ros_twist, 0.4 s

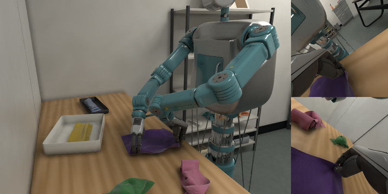R 542 87 33, 10 14 -99, 56 81 17, 0, tips 16 41 123, 22 56 125, 4 56 125. L 349 109 37, 0 0 -100, 99 17 0, 0, tips 13 -43 124, 21 -48 125, 3 -45 124. Base. Camera 839 913 532, -36 -89 -29, -92 38 -2

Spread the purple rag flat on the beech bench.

right_twist: {linear: {x: 0.006, y: 0.007, z: -0.002}, angular: {x: -0.01, y: 0.00, z: -0.02}}
right_gripper: {position: 0.000}
right_thumb: {thumb_x: 0.000, thumb_y: 0.000, thumb_z: 0.000}
right_index: {index_x: 0.000, index_y: 0.000, index_z: 0.000}
right_middle: {middle_x: 0.000, middle_y: 0.000, middle_z: 0.000}
left_twist: {linear: {x: 0.005, y: 0.011, z: -0.001}, angular: {x: 0.00, y: 0.00, z: 0.00}}
left_gripper: {position: 0.000}
left_thumb: {thumb_x: 0.000, thumb_y: 0.000, thumb_z: 0.000}
left_index: {index_x: 0.000, index_y: 0.000, index_z: 0.000}
left_middle: {middle_x: 0.000, middle_y: 0.000, middle_z: 0.000}
cmd_vel: {linear: {x: 0.000, y: 0.000}, angular: {z: 0.000}}
